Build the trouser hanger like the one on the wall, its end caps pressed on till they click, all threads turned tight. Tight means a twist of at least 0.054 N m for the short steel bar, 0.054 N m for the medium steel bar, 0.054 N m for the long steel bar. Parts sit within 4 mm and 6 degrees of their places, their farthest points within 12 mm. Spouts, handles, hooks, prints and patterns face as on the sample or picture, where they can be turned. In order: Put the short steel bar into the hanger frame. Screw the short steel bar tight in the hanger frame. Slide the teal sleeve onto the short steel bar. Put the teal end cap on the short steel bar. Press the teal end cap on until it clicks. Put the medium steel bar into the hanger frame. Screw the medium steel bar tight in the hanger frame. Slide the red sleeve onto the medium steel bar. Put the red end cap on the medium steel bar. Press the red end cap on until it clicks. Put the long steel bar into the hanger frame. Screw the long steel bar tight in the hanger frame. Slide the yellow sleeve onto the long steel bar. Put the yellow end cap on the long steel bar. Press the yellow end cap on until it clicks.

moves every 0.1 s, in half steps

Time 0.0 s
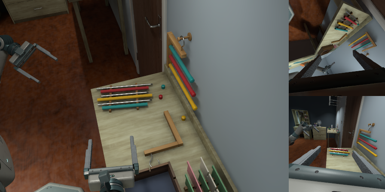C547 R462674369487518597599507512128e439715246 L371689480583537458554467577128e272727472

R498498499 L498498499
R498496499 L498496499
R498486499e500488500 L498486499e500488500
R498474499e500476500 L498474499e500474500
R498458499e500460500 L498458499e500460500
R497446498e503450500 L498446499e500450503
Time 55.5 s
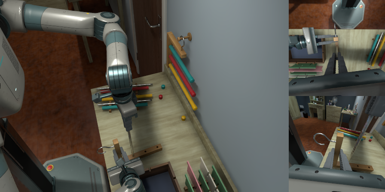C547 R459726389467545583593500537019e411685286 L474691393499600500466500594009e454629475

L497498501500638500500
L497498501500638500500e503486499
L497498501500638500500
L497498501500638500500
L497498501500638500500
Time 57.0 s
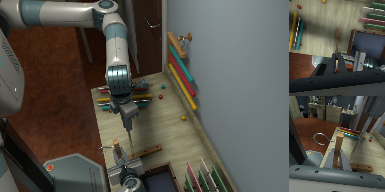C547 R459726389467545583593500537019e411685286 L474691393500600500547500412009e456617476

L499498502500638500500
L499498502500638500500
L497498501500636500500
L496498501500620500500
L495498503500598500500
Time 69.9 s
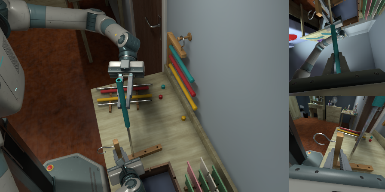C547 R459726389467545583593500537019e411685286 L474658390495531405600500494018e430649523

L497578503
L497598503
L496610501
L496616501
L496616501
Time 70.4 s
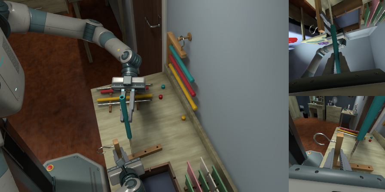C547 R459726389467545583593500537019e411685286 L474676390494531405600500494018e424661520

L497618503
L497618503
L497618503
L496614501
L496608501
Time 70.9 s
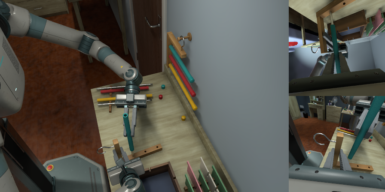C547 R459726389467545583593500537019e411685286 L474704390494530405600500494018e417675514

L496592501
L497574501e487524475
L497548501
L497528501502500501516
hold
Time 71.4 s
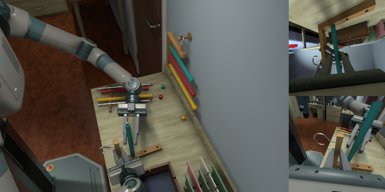C547 R459726389467545583593500537019e411685286 L474717390495531405600500494034e414680509

hold
hold
hold
hold
L499496508
L499492516
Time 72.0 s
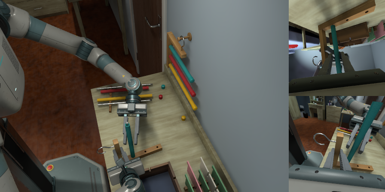C547 R459726389467545583593500537019e411685286 L474717391495531405600500494034e414680509

L499490534501500498500
L500488549503502497503
L505490565506506494500
L510494577512510489500
L513502585518514485500
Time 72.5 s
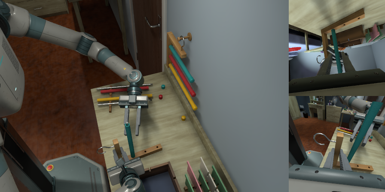C547 R459726389467545583593500537019e411685286 L474715401493534406600498492037e413677516

L518510589524518479500
L518518589527520475500
L521522587530522474500
L521524587532524475500
L523524588534524474500
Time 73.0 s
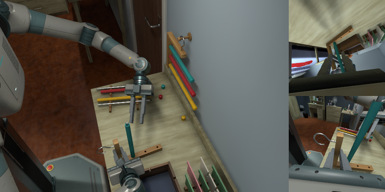C547 R459726389467545583593500537019e411685286 L479720421487555418595483474037e418667522

L525524589534524474500
L523524588532524473500
L525524589532524473500
L525524589532524473500
L527522589533524471500
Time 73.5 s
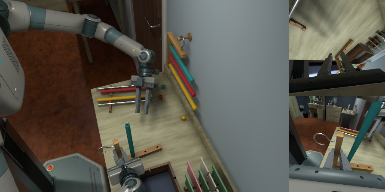C547 R459726389467545583593500537019e411685286 L485725439488575435584474453037e422658526

L527522589533522471500
L527522589535522472500
L527522589534522474500
L529520590534524474500
L528520592532524473500
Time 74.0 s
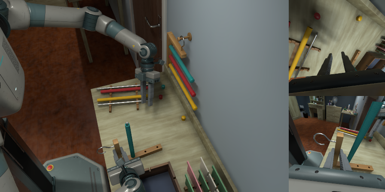C547 R459726389467545583593500537019e411685286 L491730457495590457569472433037e424650530

L529518590532524473500
L529520590532524473500
L529518588532524473500
L531518589532522473500
L531516589532522473500
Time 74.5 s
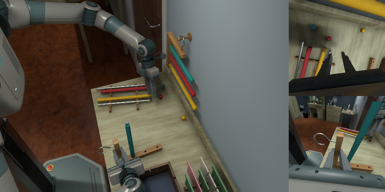C547 R459726389467545583593500537019e411685286 L498735476508597479551477417037e423645534

L531516589533522471500
L531514589533524471500
L531514589532524473500e492486516
L530514586532522473500
L529512582530522474500
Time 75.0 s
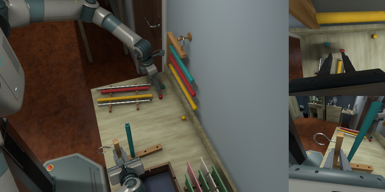C547 R459726389467545583593500537019e411685286 L505738495526597499533490406037e421642538

L525510570527518477500
L521506558521516482500
L514504541517510487500
L508502526511508491500
L504500514
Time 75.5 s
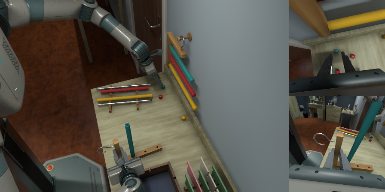C547 R459726389467545583593500537019e411685286 L509740505537593508523500403037e418642541

L500500506
L499500502501500498500
hold
hold
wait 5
L503506499
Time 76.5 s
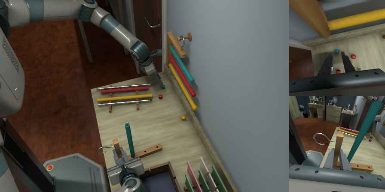C547 R459726389467545583593500537019e411685286 L509740505537592509523500403037e418642541

L508516501
L515530501
L518540504
L516542503
L515540505
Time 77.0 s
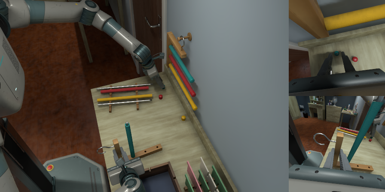C547 R459726389467545583593500537019e411685286 L512746505537592509523500403037e420646537

L512530502
L508522503
L504512501
hold
hold
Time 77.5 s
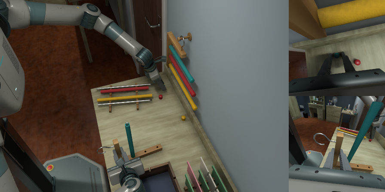C547 R459726389467545583593500537019e411685286 L514751506537592509523500403037e422649534

L498498499500500500463
hold
hold
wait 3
L496490501
L491480497
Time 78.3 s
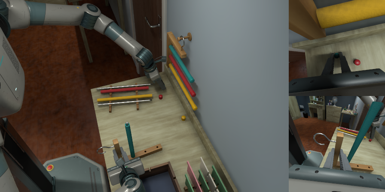C547 R459726389467545583593500537019e411685286 L514751506537592509523500403021e422649534

L484462486500502500500
L476446471500506500500
L469432447500512500500
L464422426500516500500
L463418405500520500500
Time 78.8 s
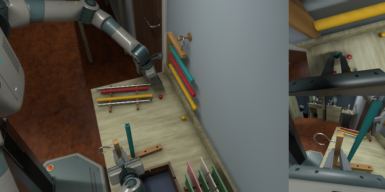C547 R459726389467545583593500537019e411685286 L509740498538592507517500402021e420643539

L460418394500522500500
L462418388499524502500
L461418385499526502500
L461416385499526502500
L460418383500526500500
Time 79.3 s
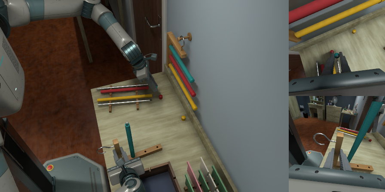C547 R459726389467545583593500537019e411685286 L502723475538592501500501400021e424636538

L461418383498526499500
L461418385498524499500
L461418385499524502500
L461418385499524502500
L461418385499526502500
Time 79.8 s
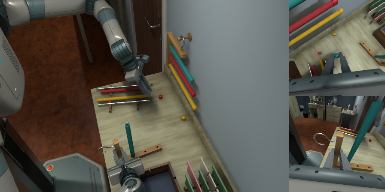C547 R459726389467545583593500537019e411685286 L494706451538592494482500402021e433629531

L461416385500526500500
L458418387500526500500
L458418387500526500500
L458418387500526500500
L460418387500524500500
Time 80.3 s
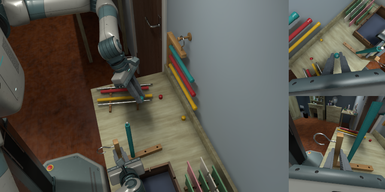C547 R459726389467545583593500537019e411685286 L486689426536592487464501407021e443620518

L460420387500524500500
L460424387499522502500
L460434389497520501500
L461450396498516499500
L465470410
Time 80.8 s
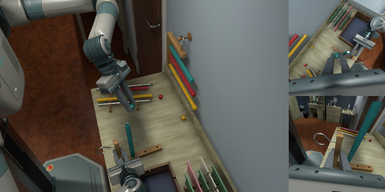C547 R459726389467545583593500537019e411685286 L478674403533592481450500413021e451610500

L471486429
L480500453500502500500
L488506475
L493508489
L496506499
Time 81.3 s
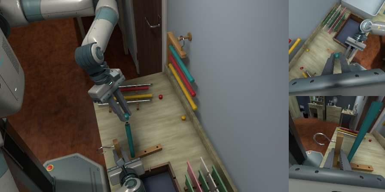C547 R459726389467545583593500537019e411685286 L474674392533592481448501414021e454610490

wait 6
L497498503
hold
hold
hold
L497506501
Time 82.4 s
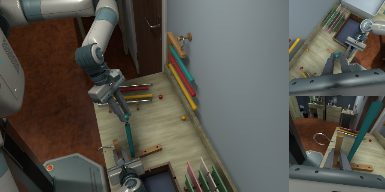C547 R459726389467545583593500537019e411685286 L474674393533592481448500414021e454610490

L497514501
L497522501
L497526503
L497526503
L497522501
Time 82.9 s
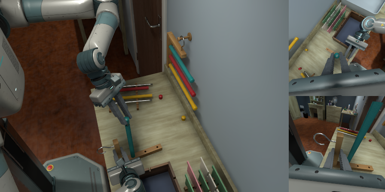C547 R459726389467545583593500537019e411685286 L474679393533592481448500414021e454613490

L497518501
L497516501
L497514501
L497512501
hold
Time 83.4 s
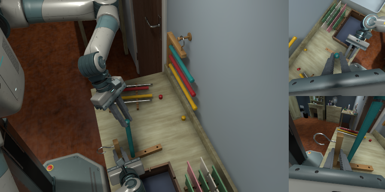C547 R459726389467545583593500537019e411685286 L474683393533592481448500414021e454616490

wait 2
L497500501500500500510
hold
L497500501
hold
L497496501501500503500
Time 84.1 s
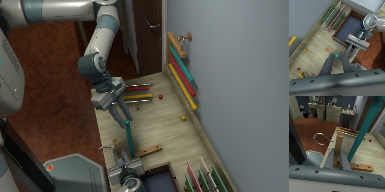C547 R459726389467545583593500537019e411685286 L474683393533592481448500414031e454616490

L497494501506500508500
L497490501511500518500
L497486501516500527500
L496482501520500534500
L497478503523500537500
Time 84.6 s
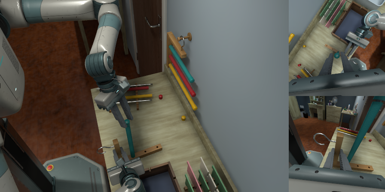C547 R459726389467545583593500537019e411685286 L474681393520597488448501414031e455612485

L495478503520500534500
L495482503518500529500
L495486503512500521500
hold
hold
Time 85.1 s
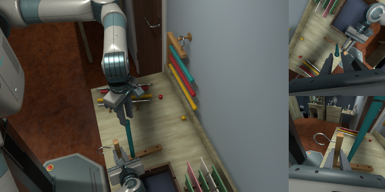C547 R459726389467545583593500537019e411685286 L474678393500600500448500414031e456609476

L497498501
L497498501501500498470
hold
hold
hold
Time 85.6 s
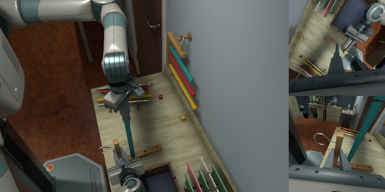C547 R459726389467545583593500537019e411685286 L474678393500600501448501415000e456608476

L497500501
L497504501
L497508501
L497512501
L497514501
L497518501
